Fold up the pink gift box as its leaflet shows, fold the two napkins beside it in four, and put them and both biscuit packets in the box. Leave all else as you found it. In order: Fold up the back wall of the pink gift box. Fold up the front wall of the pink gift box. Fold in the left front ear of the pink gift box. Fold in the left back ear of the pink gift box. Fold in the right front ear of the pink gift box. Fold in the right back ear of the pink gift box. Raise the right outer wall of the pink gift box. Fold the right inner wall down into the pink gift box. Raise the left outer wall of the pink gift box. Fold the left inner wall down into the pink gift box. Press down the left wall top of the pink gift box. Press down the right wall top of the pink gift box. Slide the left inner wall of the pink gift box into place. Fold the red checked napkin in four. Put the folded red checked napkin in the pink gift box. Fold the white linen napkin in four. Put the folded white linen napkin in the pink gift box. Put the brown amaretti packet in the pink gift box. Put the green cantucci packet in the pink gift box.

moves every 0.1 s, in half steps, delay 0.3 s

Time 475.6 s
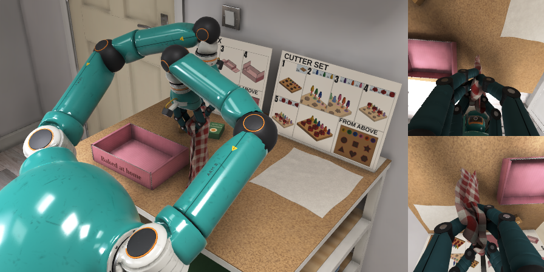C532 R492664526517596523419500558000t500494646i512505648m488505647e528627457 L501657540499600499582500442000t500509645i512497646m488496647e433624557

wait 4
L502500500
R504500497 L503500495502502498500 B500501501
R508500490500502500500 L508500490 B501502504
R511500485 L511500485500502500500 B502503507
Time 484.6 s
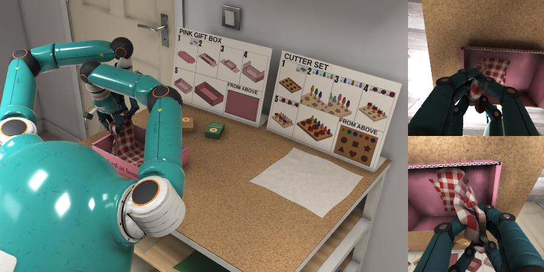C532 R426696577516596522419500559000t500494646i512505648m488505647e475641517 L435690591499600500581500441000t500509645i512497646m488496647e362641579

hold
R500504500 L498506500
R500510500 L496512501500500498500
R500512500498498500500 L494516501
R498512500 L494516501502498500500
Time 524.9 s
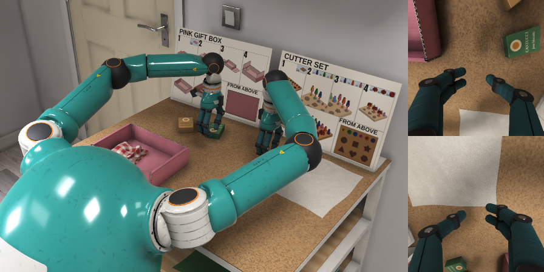C532 R553699550500600499439499420035t500473645i512525647m488525647e559652478 L509699582500600499560500580035t500527645i512474646m488475647e433643568

B504486497
B502493498
hold
B501499500
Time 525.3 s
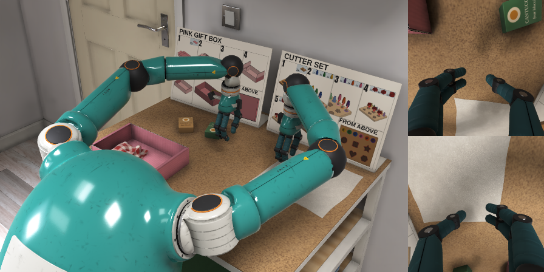C532 R566699545500600499438499421035t500473645i512525647m488525647e571652472 L522699577500600499561500579035t500527645i512474646m488475647e447643564

B501498500
B501497500
B501496499
B501495499
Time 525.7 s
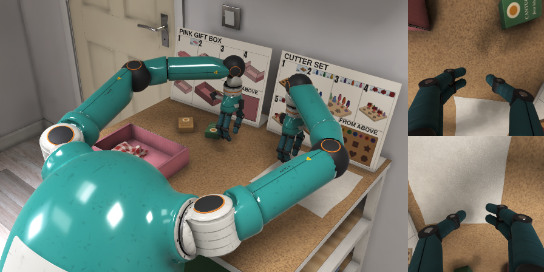C532 R567698544500600499438500421035t500473645i512525647m488525647e574652471 L523698577501600499562500579035t500527645i512474646m488475647e450643564

B502495499
B502494499
B502493498
B502492498
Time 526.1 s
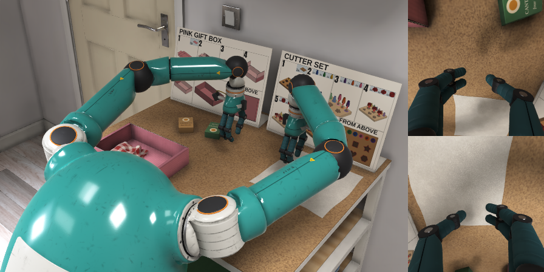C532 R569698543500600499438500422035t500473645i512525647m488525647e575652470 L525698576500600499562500579035t500527645i512474646m488475647e451643563

B502492498
B503492499
B503491499
B503491498
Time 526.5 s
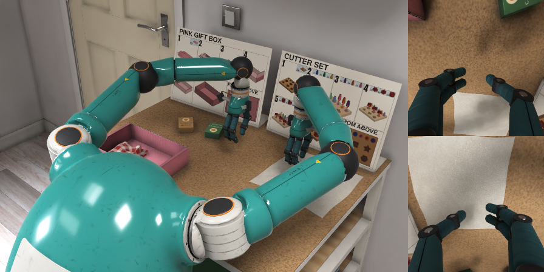C532 R572698541500600499437500422035t500473645i512525647m488525647e578652469 L529698574500600499562500578035t500527645i512474646m488475647e455643562

B503490498
B503490498
B503490498
B503490498
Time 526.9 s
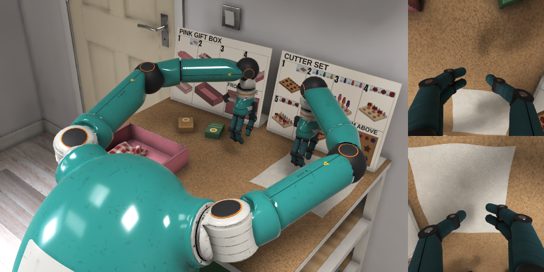C532 R577699540500600499437499422035t500473645i512525647m488525647e582652467 L534699573500600499563500578035t500527645i512474646m488475647e459643561

B503490498
B503490498
B503490497
B503490498
